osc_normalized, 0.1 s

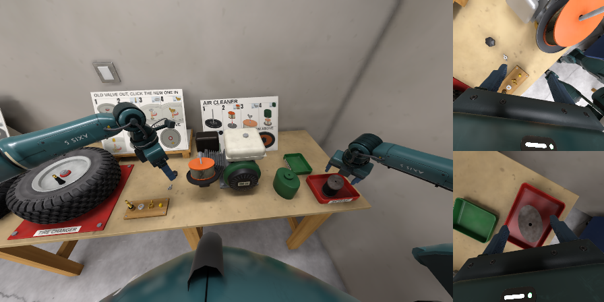R 462 -506 106, 21 -27 -94, -76 -65 1, 85. L 477 167 198, 3 -18 -98, -85 -52 7, 85. Base. Head -5 42. Camera 112 -7 592, 74 -7 -67, -9 -100 0

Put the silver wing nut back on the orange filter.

[0.000, 0.000, 0.000, 0.000, 0.000, 0.000, -0.54, 0.044, 0.033, -0.112, 0.034, 0.024, 0.091, -0.54, 0.000, 0.000, 0.000, 0.000, 0.000]
